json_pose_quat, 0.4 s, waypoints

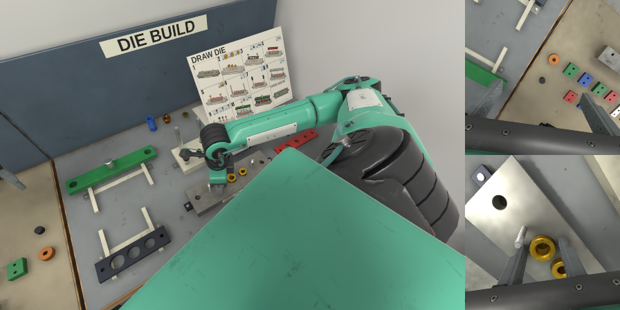R 389 -298 43, 0 0 -100, 72 -69 0, 45. L 600 141 253, 0 0 -100, -15 99 0, 110. Base. Head -47 53. Camera 106 -55 685, 41 -44 -80, -73 -69 0
{"right": {"position": [0.389, -0.298, 0.043], "rotation": [0.002, 0.920, 0.392, 0.000], "gripper": 0.045}, "left": {"position": [0.600, 0.141, 0.253], "rotation": [0.000, 0.077, -0.997, -0.002], "gripper": 0.110}, "base": [0.000, 0.000, 0.000], "head": [-0.816, 0.921]}

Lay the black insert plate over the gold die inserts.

{"right": {"position": [0.389, -0.298, 0.083], "rotation": [-0.001, 0.920, 0.392, -0.004]}, "left": {"position": [0.600, 0.142, 0.253]}, "head": [-0.813, 0.920]}
